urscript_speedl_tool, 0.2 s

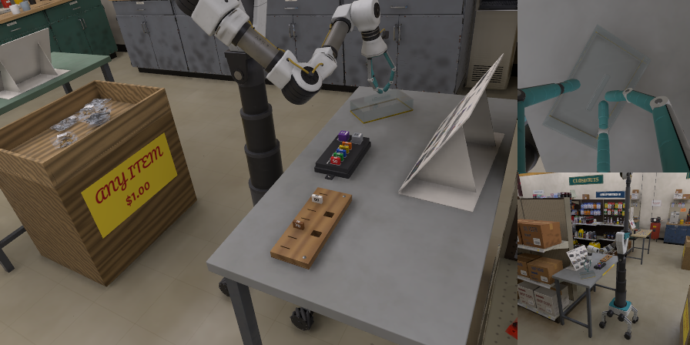R 354 664 1430, 20 98 5, 26 0 -96, 28, tips 0 -45 199, 7 4 200, -8 4 200. Base. Camera 1636, -8 55 83, 99 15 0

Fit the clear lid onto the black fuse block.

speedl(in_tool([-0.017, 0.012, 0.063, 0.00, 0.00, 0.02]), a=5)
rq_move(214)
set_thumb([0.000, 0.000, 0.000])
set_index([0.000, 0.000, 0.000])
set_middle([0.000, 0.000, 0.000])
set_base([0.000, 0.000, 0.00])
